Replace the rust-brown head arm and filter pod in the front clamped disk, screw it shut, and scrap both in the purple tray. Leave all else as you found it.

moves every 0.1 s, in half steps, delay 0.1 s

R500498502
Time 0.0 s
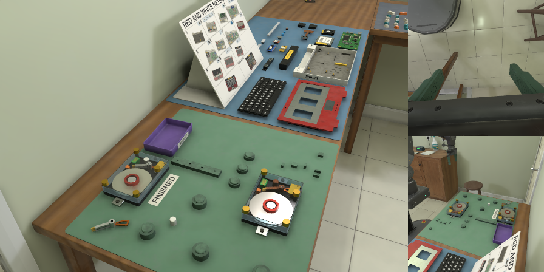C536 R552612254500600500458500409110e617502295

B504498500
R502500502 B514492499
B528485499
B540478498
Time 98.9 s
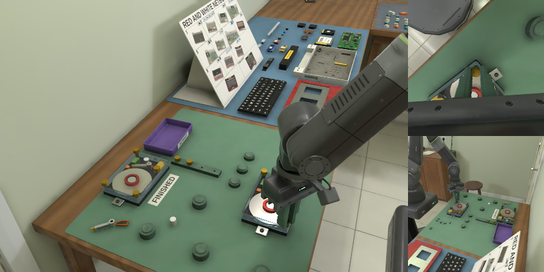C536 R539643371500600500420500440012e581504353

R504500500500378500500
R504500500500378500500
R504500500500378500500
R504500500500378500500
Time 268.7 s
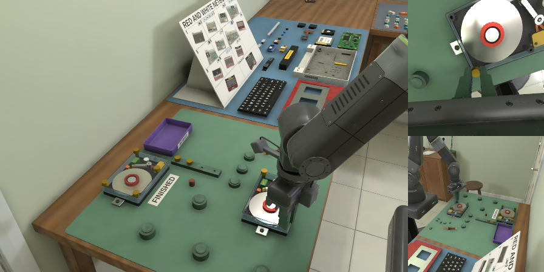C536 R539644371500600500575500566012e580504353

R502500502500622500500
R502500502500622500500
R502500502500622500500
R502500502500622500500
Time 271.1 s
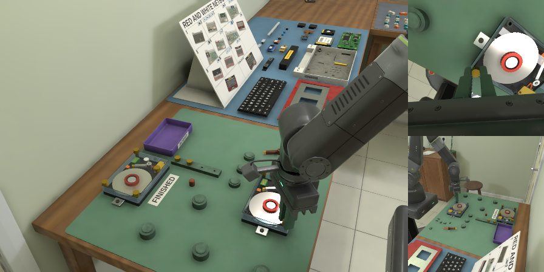C536 R540644371500600500480500598016e580504353

R500500500500492500500
R500500500500450500500
R500500500500404500500
R500498500500382500500
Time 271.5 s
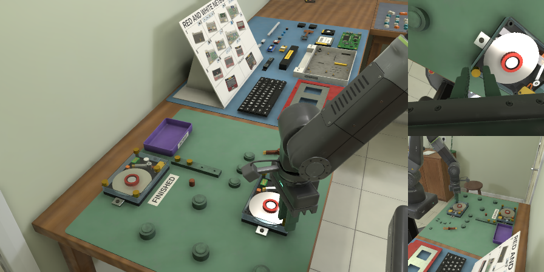C536 R540644371500600500468500595021e580504353

R502500500500378500500
R502500500500378500500
R502500500500378500500
R500498502500378500500
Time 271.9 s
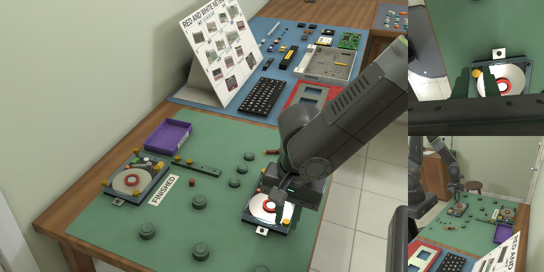C536 R540644371500600500407500536021e580504353

R500498502500378500500
R502500500500378500500
R502500500500378500500
R502500500500378500500
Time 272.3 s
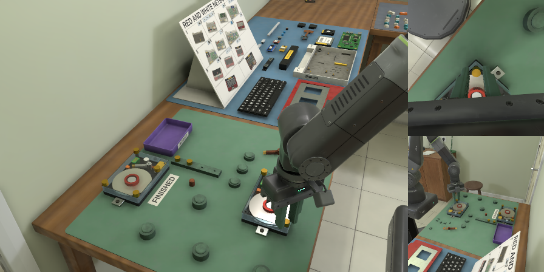C536 R540644371500600500414500449021e580504353

R500498500500378500500
R500498500500378500500
R500500500500386500479
R502500500500428500500
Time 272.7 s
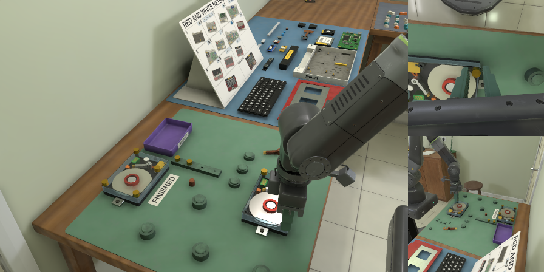C536 R539644371500600500486500401021e580504353

R502500500500472500500
hold
R502498502500508500500
R502498502500550500500
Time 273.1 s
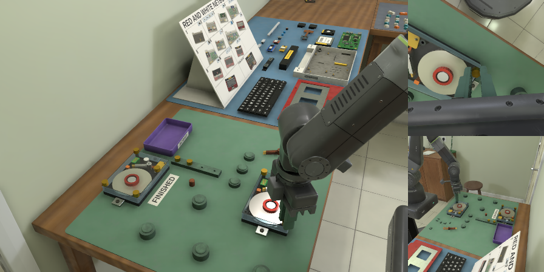C536 R539644371500600500519500402013e580504353

R502498502500596500500
R502498502500620500500
R502498502500624500500
R502498502500624500500
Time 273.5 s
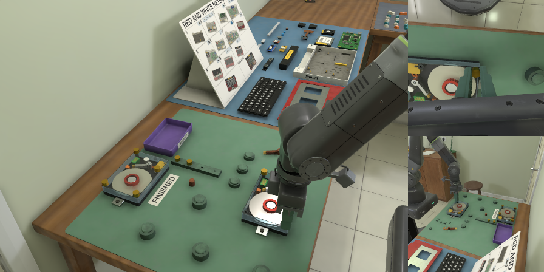C536 R539644371500600500462500407012e580504353

R502498502500624500500
R502498502500624500500
R502498502500624500500
R502498502500624500500
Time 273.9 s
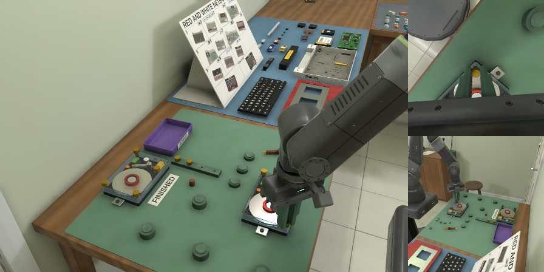C536 R539644371500600500404500472012e580504353

R502498502500624500500
R502498502500624500500
R502498502500624500500
R502500500500624500500
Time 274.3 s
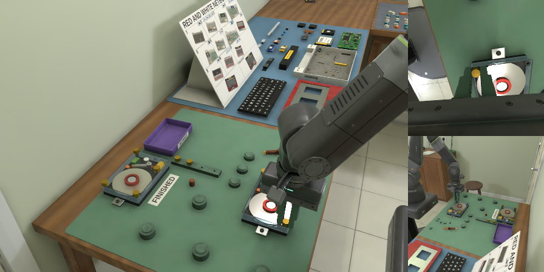C536 R539644371500600500418500557013e580504353

R500500500500616500512
R500500500500574500500
R500500500500528500500
hold
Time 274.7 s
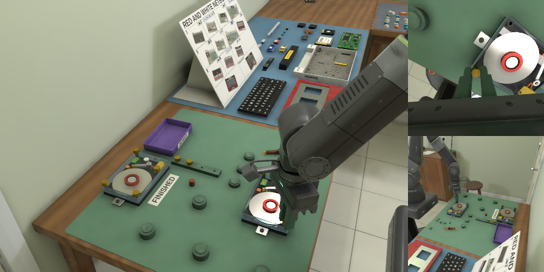C536 R540644371500600500481500598025e580504353

hold
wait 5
R500494500
R500488500
R502482500
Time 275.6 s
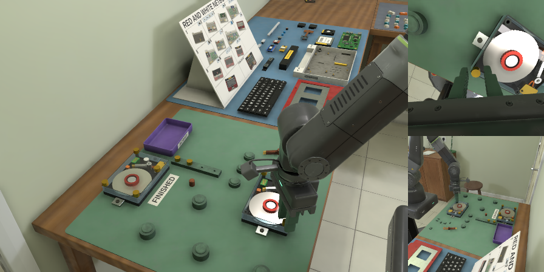C536 R539643371500600500482500598025e581504353

R500476502500496500500
R490472510500474502500
R479472523500448500500
R458476546500426500500
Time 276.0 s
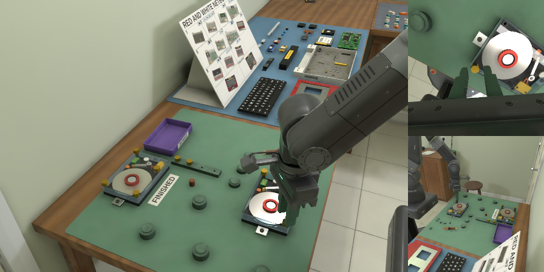C536 R539639372500600500474500597025e585502353

R437482567500412500500
R428490578500406500500
R428496578500406500500
R430500575502406500500
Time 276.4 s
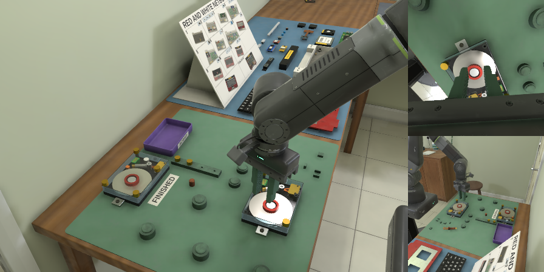C536 R527635385500600500424500565025e579505359

R430500575502406502500
R430500575500406502500
R430498577500408500500
R430500577502408500500
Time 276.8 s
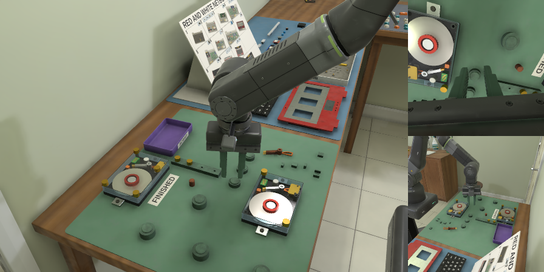C536 R511635401500600500400500501025e568511367

R430504575502406500500
R430512575500406500500
R433522571500408502500
R451538554500418502500
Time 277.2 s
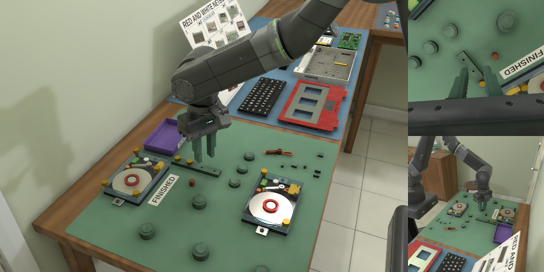C536 R496636417501600500422500438025e556521376

R470546534500432500500
R487532515502460500500
R498510502502484502500
hold
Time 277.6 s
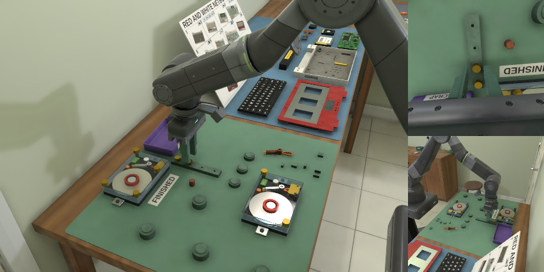C536 R488645426501600500459500409025e548530382

R502498498
R500500500500502500500
R502504498500504500500
R502510498500506500500
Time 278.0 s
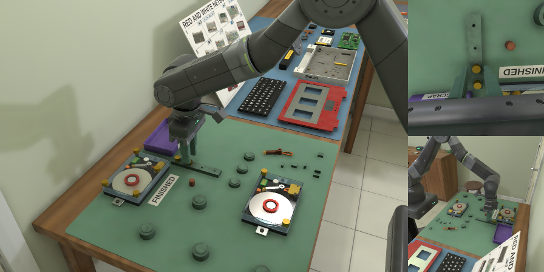C536 R488645426500600500460500408025e548530382

R502514498
R502514500
R502510498
R502506498500500500475
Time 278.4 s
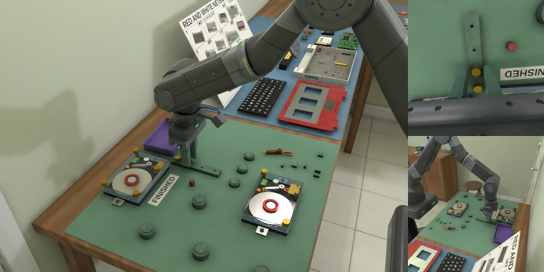C536 R488648426500600500458500409025e546531383

R502502500500498500500
R502500500500496500500
R502498500500496502500
hold
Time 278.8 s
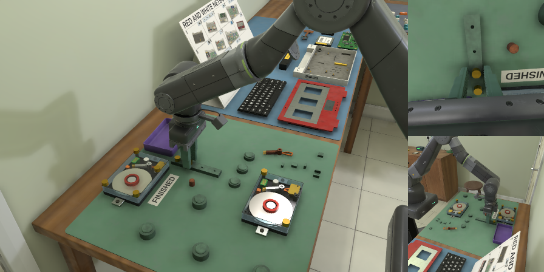C536 R488649426500600500459500409021e546532383

hold
hold
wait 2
R500490500
R500482500
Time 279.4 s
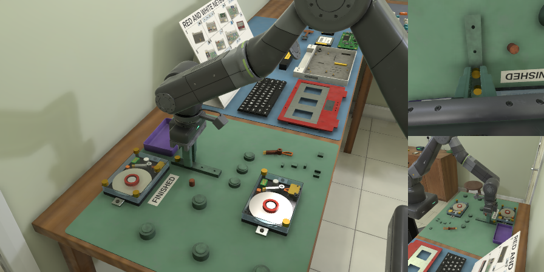C536 R488649426500600500460500408013e546531383

R502472498
R504466498500494500500
R514460493500468498500
R527456485500438500500
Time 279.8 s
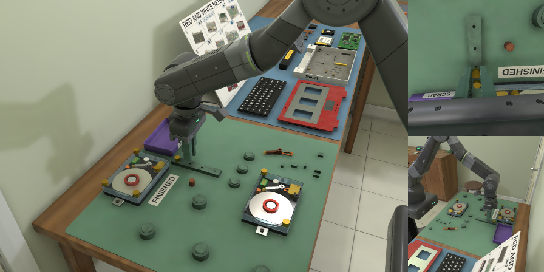C536 R489643425500600500464500407013e548529382

R553462469500412500500
R576472458500398500500
R586484454500392500500
R588492454500390498500
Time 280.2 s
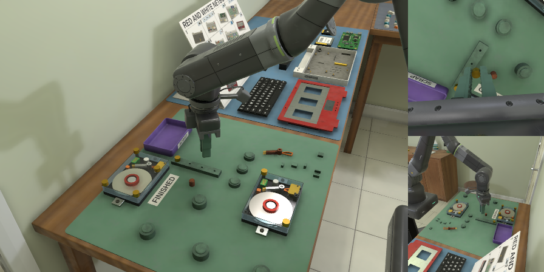C536 R501636419500600500529500404013e558520377

R588498452500390498500
R588500452500390500500
R588498452500392500500
R588498454500392500500
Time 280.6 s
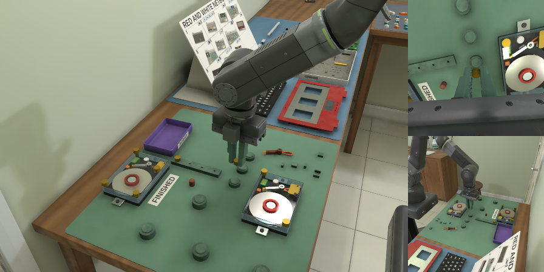C536 R521635407500600500593500464013e573509370

R586500454500390500500
R586502452500390498500
R588504452500390498500
R584508456500392500500
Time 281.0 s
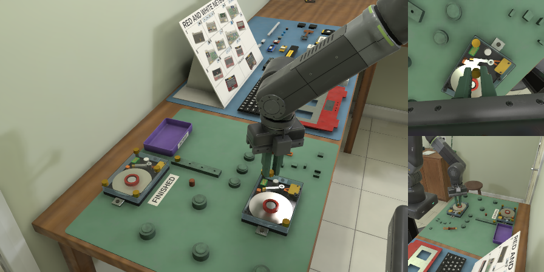C536 R537636399500600500594500533013e581504365

R562514467500404500500
R539518478500420500500
R517518489500452500500
R506514498
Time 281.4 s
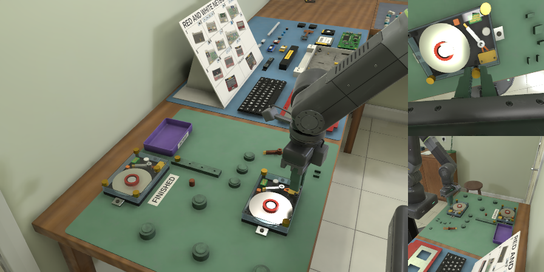C536 R549639392500600500555500584013e588502362

hold
hold
hold
R500504500
R498510500
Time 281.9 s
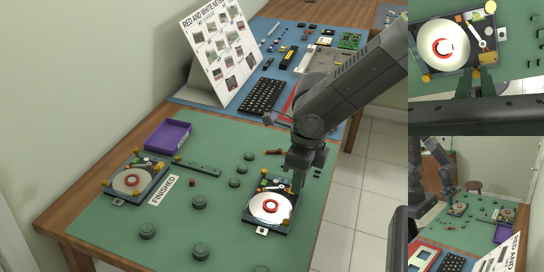C536 R549640392500600500553500585013e587502362

R498514500
R500514500
R502510500
R502506500
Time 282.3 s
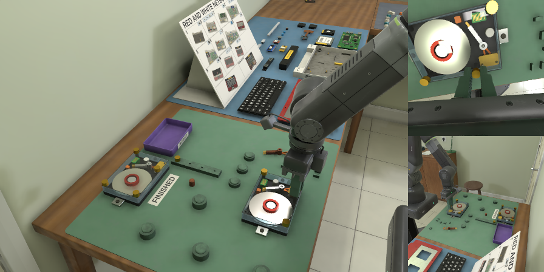C536 R549643392500600500553500585013e584503363

hold
hold
R502502500500550500500
R502502500498600500500
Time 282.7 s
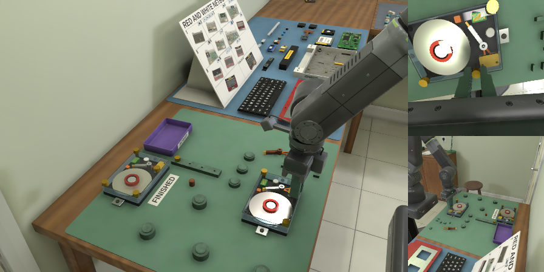C536 R549643392500600500556500583013e583504364

R502502500498620500500
R502502500500622500500
R502502500500624500500
R502502500500624500500
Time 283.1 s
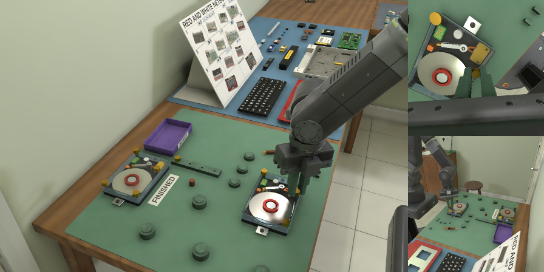C536 R549643392500600500599500511013e583504364

R502502500500624500500
R502502500498624500500
R502502500498624500500
R502502500500622500500
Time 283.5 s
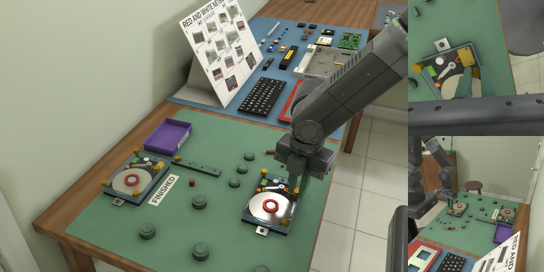C536 R549643392500600500571500429013e583504364

R502502500500622500500
R502502500500624500500
R502502500500624500500
R500502500500624500500
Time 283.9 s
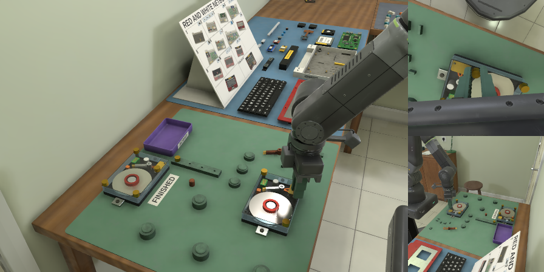C536 R549644392500600500489500401013e583504364

R500502500500624500500
R500502500500624500500
R500502500500624500500
R500502500500622500500
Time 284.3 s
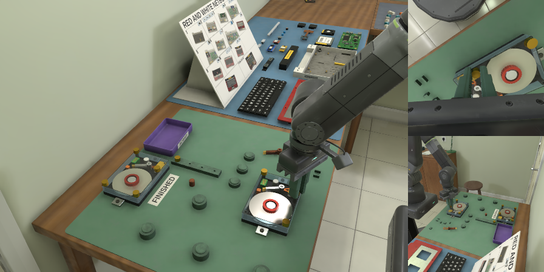C536 R549644392500600500415500447013e583504363

R500502500500622500500
R500502500500624500500
R500502500500624500500
R500502500500624500500
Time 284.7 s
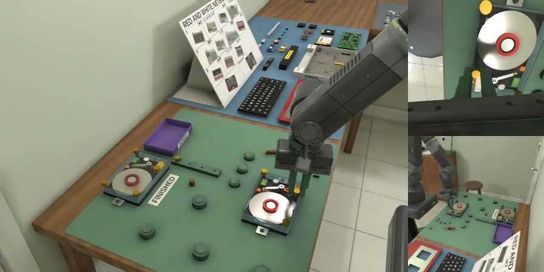C536 R549644392500600500406500533013e583504363

R500502500500624500500
R500502502500624502500
R500502502500622502500
R500502502500614500510
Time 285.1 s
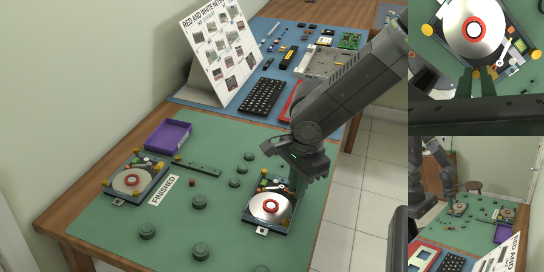C536 R549644392500600500477500597013e583504364

R500502502500574500508
R500502500500530500500
hold
hold
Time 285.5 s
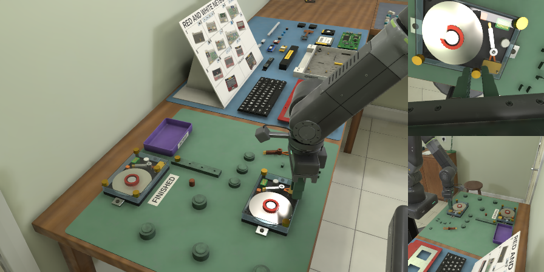C536 R549644392500600500510500599021e583504364

R502500500
R502500500500492500500
R502498500500450500500
R502498500500406500500
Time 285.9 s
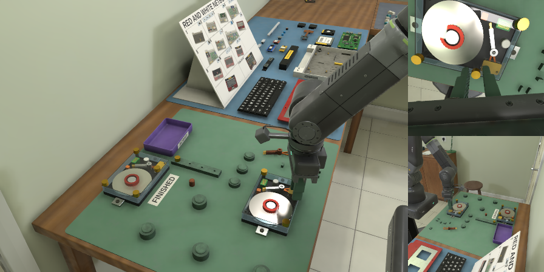C536 R549644392500600500495500600021e582504364

R502498498500384500500
R502500498500380500500
R502500498500378502500
R502500500500378500500
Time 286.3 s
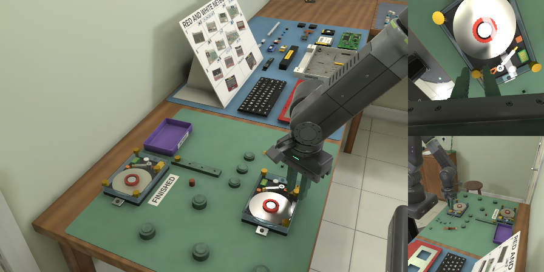C536 R549644392500600500428500570021e583504364

R502498500500378500500
R500498500500378500500
R500498500500380500500
R502500500500380500500
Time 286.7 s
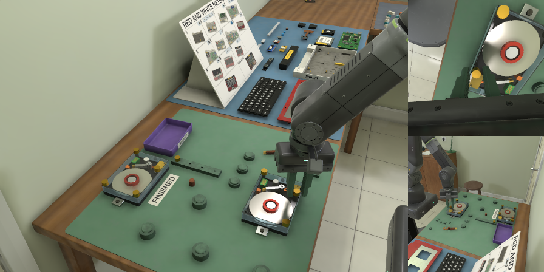C536 R549644392500600500403500477021e583504364

R502500500500378500500
R502498500500378500500
R500498500500378500500
R500500500500380500500
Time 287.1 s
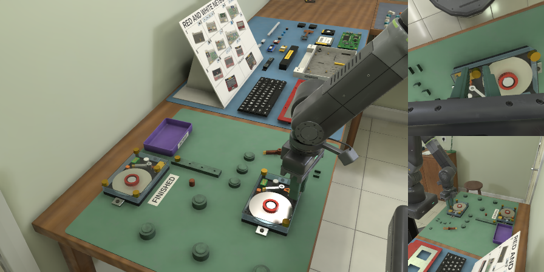C536 R549644392500600500457500410021e583504364

R500500500500380500500
R502498502500378500500
R502498502500378500500
R500500500500378500500
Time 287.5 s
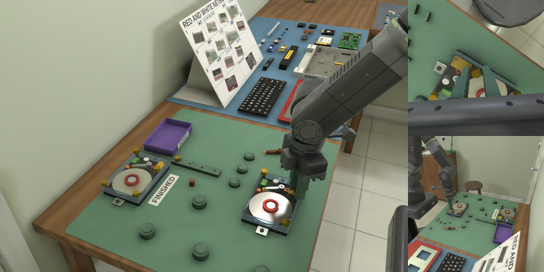C536 R549644392500600500533500406021e583504364

R500500498502380500500
R500498500502380500500
R502498500500378500500
R500500500500378500500
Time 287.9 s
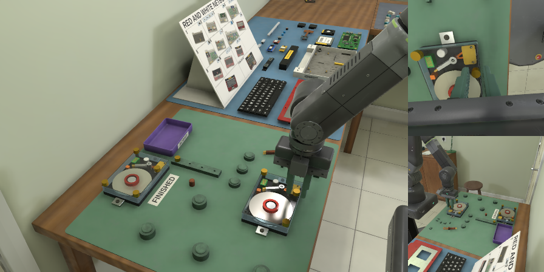C536 R549643392500600500594500466021e583504364

R500500500500378500500
R502498498500380500500
R502498498500380500500
R502498500500386500479
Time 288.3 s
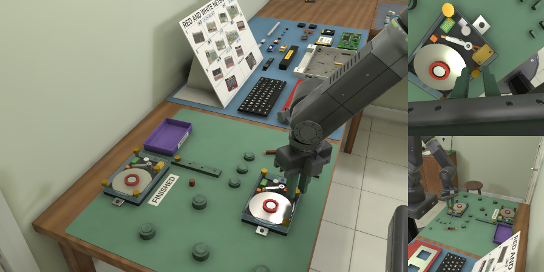C536 R549643392500600500586500552021e583504364

R500500500500424500500
R500500500500466500500
hold
hold
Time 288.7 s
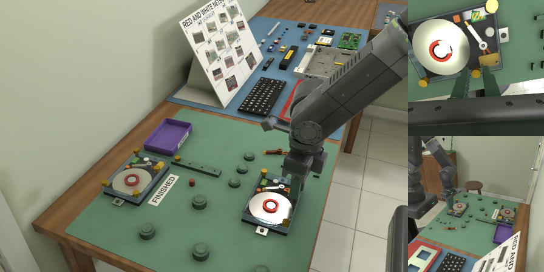C536 R549643392500600500553500585016e583504364

R502498500500500500500
hold
hold
hold
R502498500500550500500
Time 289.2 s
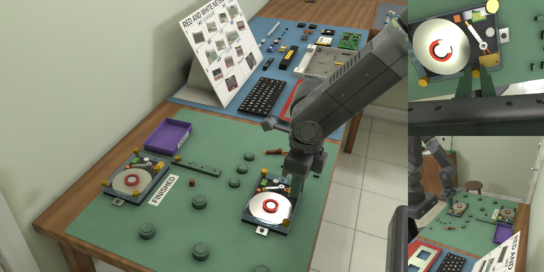C536 R549643392500600500553500585012e583504364

R502500500500600500500
R502500500500620500500
R502500500500620500500
R502500500500622500500
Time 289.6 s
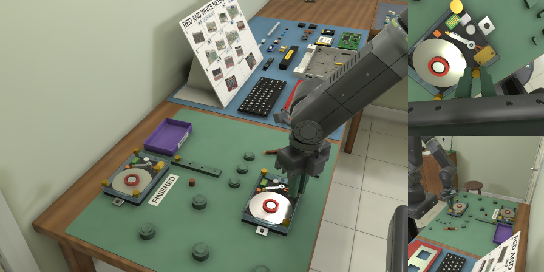C536 R549643392500600500590500543013e583504364

R502500500500622500500
R502500500500622500500
R502500500500622500500
R500500500500622500500
